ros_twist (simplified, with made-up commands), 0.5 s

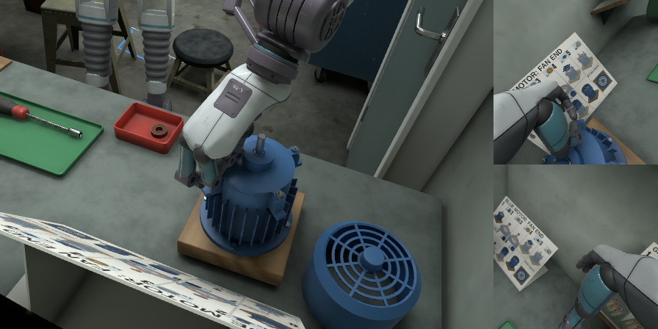R 683 -70 364, 0 0 -100, 100 0 0, 119, tips 21 -14 152, 30 130 154, 6 130 155. L 723 324 179, -7 5 -100, -80 59 8, 0, tips 25 -46 133, 28 -71 135, 9 -55 79. Base. Camera 1102 328 621, -68 6 -73, -4 99 12

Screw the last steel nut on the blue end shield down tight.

right_twist: {linear: {x: 0.000, y: 0.000, z: 0.000}, angular: {x: 0.00, y: 0.00, z: 0.00}}
right_gripper: {position: 0.119}
right_thumb: {thumb_x: 0.000, thumb_y: 0.000, thumb_z: 0.000}
right_index: {index_x: 0.000, index_y: 0.000, index_z: 0.000}
right_middle: {middle_x: 0.000, middle_y: 0.000, middle_z: 0.000}
left_twist: {linear: {x: 0.000, y: 0.001, z: 0.001}, angular: {x: 0.00, y: 0.00, z: 0.00}}
left_gripper: {position: 0.001}
left_thumb: {thumb_x: 0.001, thumb_y: 0.021, thumb_z: 0.008}
left_index: {index_x: -0.002, index_y: -0.024, index_z: 0.009}
left_middle: {middle_x: 0.000, middle_y: 0.000, middle_z: 0.000}
cmd_vel: {linear: {x: 0.000, y: 0.000}, angular: {z: 0.000}}
